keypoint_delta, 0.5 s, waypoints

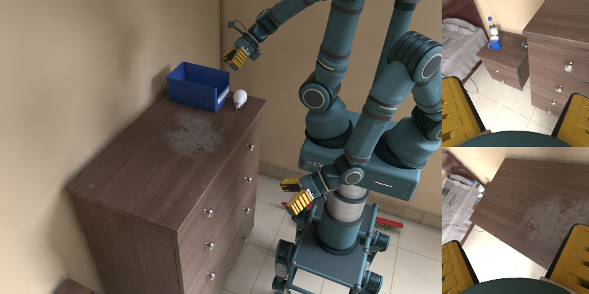R 22 673 1227, -70 63 -35, -20 30 93, 87. L 180 858 776, -87 48 -12, 2 28 96, 86. Camera 1173, 0 65 76, 100 0 0

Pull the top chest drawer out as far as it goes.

R500500500 L414623563509501510475477546
